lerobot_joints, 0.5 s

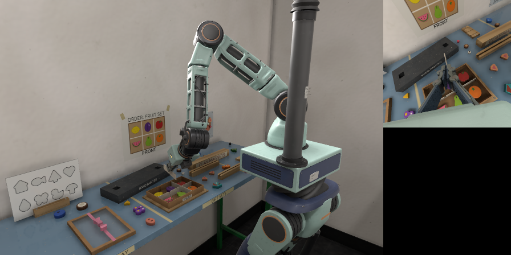R joints -39 47 33 132 -103 72 -14, 361 284 904, 76 -12 -64, -15 -99 0, 1. Torso joints 398. Base. Camera -496 819 1333, 77 -58 -25, -60 -80 -1
{"j1.pos": -38.8, "j2.pos": 46.9, "j3.pos": 33.2, "j4.pos": 132.1, "j5.pos": -102.7, "j6.pos": 71.7, "j7.pos": -14.0, "grip.pos": 0, "t1.pos": 398.4, "forward.pos": 0.0, "left.pos": 0.0, "turn_left.pos": 0.0}

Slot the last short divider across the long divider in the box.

{"j1.pos": -45.6, "j2.pos": 52.4, "j3.pos": 33.8, "j4.pos": 138.4, "j5.pos": -115.4, "j6.pos": 75.7, "j7.pos": -8.5, "grip.pos": 0, "t1.pos": 399.0, "forward.pos": -0.1, "left.pos": 0.0, "turn_left.pos": 0.0}
